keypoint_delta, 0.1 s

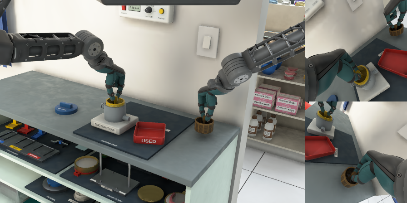R 198 484 1072, 0 100 1, -43 -1 90, 2, tips 15 35 124, 16 58 126, 6 45 63, -10 43 56. L -110 440 1114, 0 100 3, -57 2 -82, 2, tips 16 -35 124, 16 -59 125, 7 -45 63, -10 -43 55. Base. Camera 1422, 2 38 93, 100 -4 0

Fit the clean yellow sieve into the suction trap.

R500500500498500504502500496t502512496i502488496m500500501r500499501 L500506500503500504497500496t501489497i502511496m500500500r500501501 B500500500
